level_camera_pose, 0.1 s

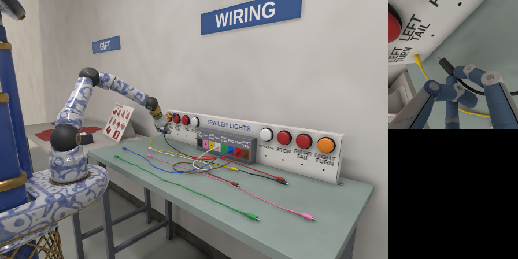R -174 336 1428, 25 77 59, -32 64 -70, 12, tips 0 26 112, 11 3 144, -5 0 142. Base. Camera 426, 0 22 98, 100 1 0
R457584607525577559468564430012t500500500i500500500m500500500 B500500500

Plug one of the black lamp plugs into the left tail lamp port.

R456587614534578553457563436000i486499493m511499494
